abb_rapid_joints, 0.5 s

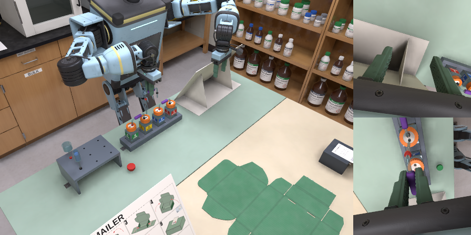R joints 107 48 -86 122 96 -95 164, 381 -193 250, 0 0 -100, -100 0 0, 12. L joints 120 32 -104 92 -76 84 -115, 503 160 262, 0 0 -100, 12 -99 0, 62. Torso joints 492. Base. Camera 1244 -887 1044, -53 54 -65, 70 71 2
T_ROB_R: MoveAbsJ [107.2,48.0,-86.0,122.1,95.6,-94.5,164.3], vmax, fine, tool0;
T_ROB_R: g_MoveTo 12.0;
T_ROB_L: MoveAbsJ [120.4,31.9,-104.3,92.0,-76.2,84.1,-115.4], vmax, fine, tool0;
T_ROB_L: g_MoveTo 62.4;
Set_torso [492.1];
Set_base [0.0,0.0,0.0];

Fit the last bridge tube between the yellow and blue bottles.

T_ROB_R: MoveAbsJ [102.8,48.9,-88.0,122.5,90.4,-91.0,163.5], vmax, fine, tool0;
T_ROB_R: g_MoveTo 0.0;
T_ROB_L: MoveAbsJ [120.4,31.9,-104.3,92.0,-76.1,84.1,-115.4], vmax, fine, tool0;
Set_base [0.2,0.2,0.0];
